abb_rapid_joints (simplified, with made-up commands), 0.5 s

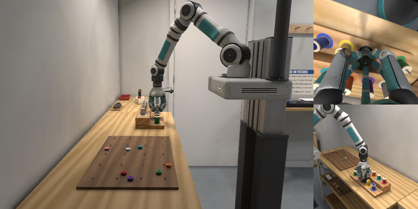R joints 42 42 107 0 32 -95, 437 -344 85, 0 0 -100, 61 79 0, 31, tips 0 -24 146, 23 -7 146, 14 19 146, -14 19 147, -24 -8 146. Torso joints 808. Base. Camera 455 1190 396, -1 -98 -18, -100 1 1
MoveAbsJ [42.4,41.9,106.5,-0.1,31.5,-94.7], v10, fine, tool0;
g_MoveTo 31.4;
Set_thumb [0.0,-23.8,146.4];
Set_index [22.6,-7.1,146.5];
Set_middle [13.8,19.1,146.3];
Set_ring [-14.0,19.3,146.8];
Set_little [-23.7,-7.6,146.4];
Set_torso [807.8];
Set_base [0.0,0.0,0.0];

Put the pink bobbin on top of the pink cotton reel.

MoveAbsJ [42.1,38.2,107.6,-0.1,34.1,-94.4], v50, fine, tool0;
g_MoveTo 32.8;
Set_thumb [0.0,-24.3,146.9];
Set_index [23.1,-7.7,147.0];
Set_middle [14.8,20.1,146.2];
Set_ring [-14.5,20.0,146.9];
Set_little [-23.2,-7.9,146.8];
Set_base [0.0,0.2,0.0];
